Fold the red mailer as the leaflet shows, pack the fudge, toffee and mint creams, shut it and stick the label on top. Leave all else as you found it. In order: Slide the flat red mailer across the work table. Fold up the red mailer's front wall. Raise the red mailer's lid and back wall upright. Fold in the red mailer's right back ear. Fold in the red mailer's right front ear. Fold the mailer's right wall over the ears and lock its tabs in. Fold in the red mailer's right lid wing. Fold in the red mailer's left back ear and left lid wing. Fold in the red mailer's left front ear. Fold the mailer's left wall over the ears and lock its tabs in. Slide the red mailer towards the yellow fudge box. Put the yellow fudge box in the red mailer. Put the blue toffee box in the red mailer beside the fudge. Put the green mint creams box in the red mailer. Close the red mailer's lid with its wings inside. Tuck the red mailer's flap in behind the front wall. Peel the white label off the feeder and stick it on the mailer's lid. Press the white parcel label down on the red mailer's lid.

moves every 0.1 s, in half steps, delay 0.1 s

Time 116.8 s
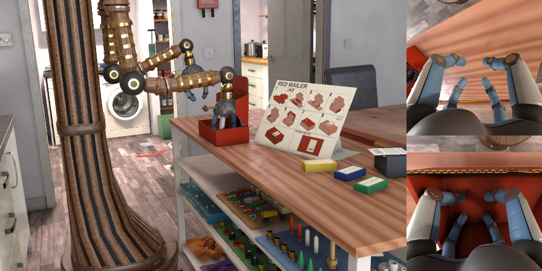C514 R527626732500600500544500590065t500458678i543501678m502543678r459501678e426557706 L493595837520597485434524571060t500540679i540500679m500461679r461500679e382557821

R489450495501500494500
R485430496501500492500
R477430494503500493500t500499500i501500500m499501500r498499500
R462438488501500494500
R449448480502500496500r499500500
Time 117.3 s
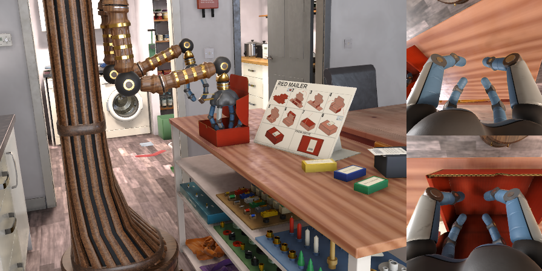C514 R525616731505600501544497590067t500456678i544500679m500543679r457500679e420557705 L493595836520597485434524571060t500540679i540500679m500461679r461500679e382557821

R444458476502500496500m500501500
R448468471
R464482469
R486494466498500504500
R503502449497502507500
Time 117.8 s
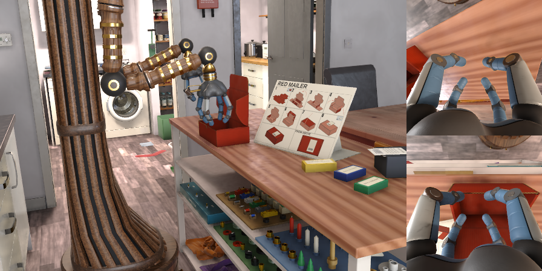C514 R512604724509600503544494590070t500456678i545500679m500545679r456500679e406556704 L493595836520597485434524571060t500540679i540500679m500461679r461500679e382557821

R515504428497504510500
R523504411497504510500
R529502402497506510500
R530500400497512507500
R531498405498520501500
